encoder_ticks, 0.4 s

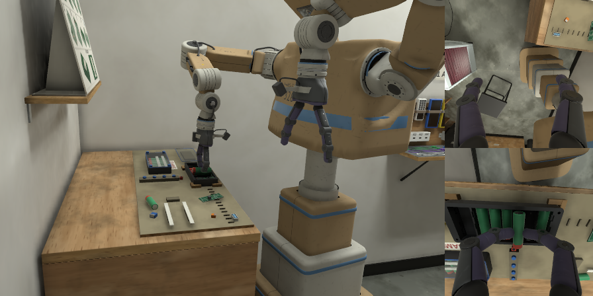R joints 99 28 -113 120 -70 -7 100, 328 -209 38, 5 -1 -100, 16 99 0, 12, tips 0 -15 130, 0 13 130. L joints 140 40 -112 135 -71 33 -86, 279 254 233, 0 0 -100, 0 -100 0, 126, tips 0 75 146, 0 -74 147. Torso joints 498. Base. Camera 757 848 413, -42 -88 -25, -91 42 4
3171,2362,758,3412,1251,1967,3180,12,0,-15,130,0,13,130,3641,2502,777,3587,1235,2428,1067,126,0,75,146,0,-74,147,498,0,0,2048

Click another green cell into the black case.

3155,2367,758,3374,1264,1995,3141,0,0,-10,127,0,4,125,3641,2502,777,3587,1235,2428,1067,126,0,75,146,0,-74,147,498,0,0,2048
